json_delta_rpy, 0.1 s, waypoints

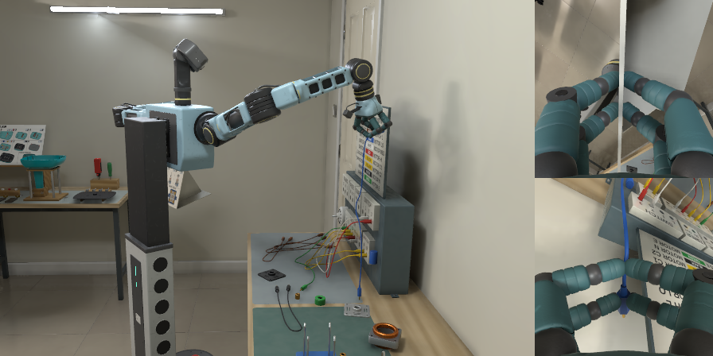R 386 -654 530, 36 -4 -93, 9 100 0, 0, tips 19 -6 110, 19 7 110, -19 10 108, -19 -10 108. L 247 518 360, -25 0 -97, 97 0 -25, 0, tips 19 4 129, 19 -9 129, -19 -9 130, -19 3 129. Base. Camera -769 -1655 713, 58 79 -21, 81 -59 1

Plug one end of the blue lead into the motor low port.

{"right": {"position": {"x": -12.2, "y": 20.8, "z": -28.5}, "rotation": {"roll": 0.3, "pitch": 1.9, "yaw": 0.2}, "thumb": {"thumb_x": 0.0, "thumb_y": 3.6, "thumb_z": -3.1}, "index": {"index_x": 0.0, "index_y": -5.9, "index_z": -4.2}, "middle": {"middle_x": 0.0, "middle_y": -3.7, "middle_z": -2.3}, "ring": {"ring_x": 0.0, "ring_y": 3.1, "ring_z": -1.8}}, "left": {"position": {"x": -0.1, "y": 0.8, "z": 0.4}, "rotation": {"roll": 0.0, "pitch": -0.2, "yaw": 0.0}, "thumb": {"thumb_x": 0.2, "thumb_y": -18.0, "thumb_z": -10.9}, "index": {"index_x": 0.0, "index_y": 32.5, "index_z": -24.5}, "middle": {"middle_x": 1.0, "middle_y": 38.0, "middle_z": -32.9}, "ring": {"ring_x": 0.0, "ring_y": -34.0, "ring_z": -27.0}}, "base": {"forward": 0.4, "left": 0.5, "turn_left": 0.0}}
